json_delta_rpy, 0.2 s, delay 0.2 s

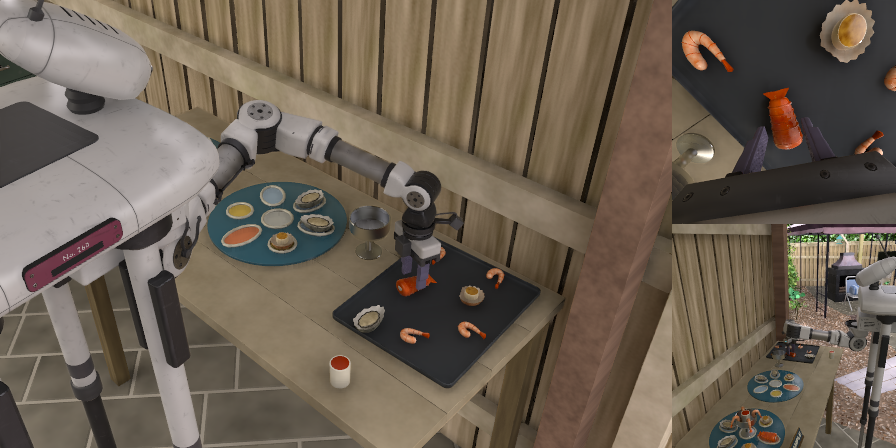R 692 -268 42, -1 0 -100, -43 -90 0, 48. Base. Camera -340 -847 1051, 64 49 -60, 61 -79 0

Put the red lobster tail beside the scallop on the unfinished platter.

{"arm": {"position": {"x": 0.2, "y": 0.1, "z": -4.5}, "grip": 0.41}}
